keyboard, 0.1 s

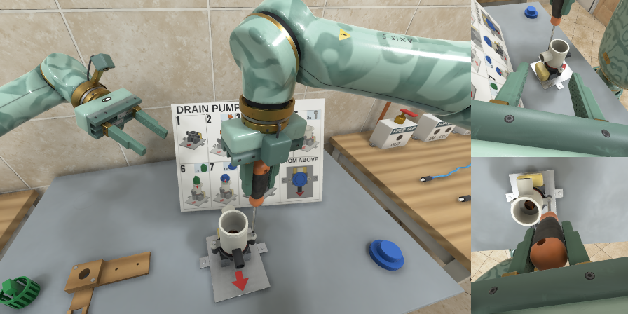R 39 251 240, 0 100 -1, 93 0 38, 33. L -170 224 335, 82 47 -34, -39 0 -92, 54. Base. Head 8 39. Camera 486, 0 63 78, 100 0 0

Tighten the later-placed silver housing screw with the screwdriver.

R> d1 s2 q12 x10
